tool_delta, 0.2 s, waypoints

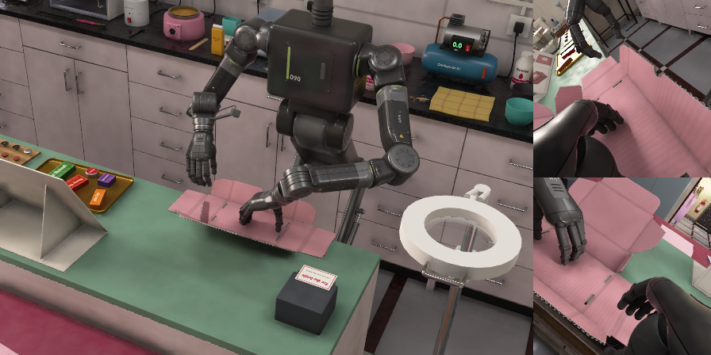R -111 1139 1749, 20 98 -5, -24 0 -97, 52, tips 15 13 124, 21 81 125, 4 80 125, -12 80 121, -28 82 109. L 53 1188 1593, 2 100 6, 89 1 -46, 79, tips 15 -1 125, 21 -97 125, 4 -94 124, -13 -97 121, -28 -97 106. Camera 2005, 3 54 84, 100 -5 0

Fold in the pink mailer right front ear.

R508504525500500500499t500500500i500500500m500500500r500500500l500500500 L501502509499501500504t501502500m500497500r500500500l500500500
